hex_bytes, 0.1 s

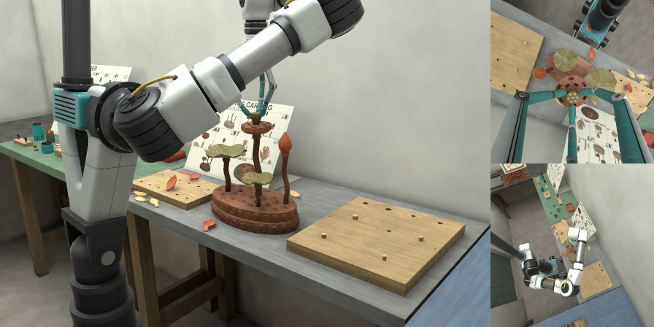R 21 239 1191, -3 100 1, -66 -3 75, 31, tips 0 -21 198, 18 11 199, -20 12 199. Base. Camera 543, -1 31 95, 100 4 0

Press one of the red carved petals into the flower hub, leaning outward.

7EE8077DD80180178BD248007F4801813807801800800800800800800
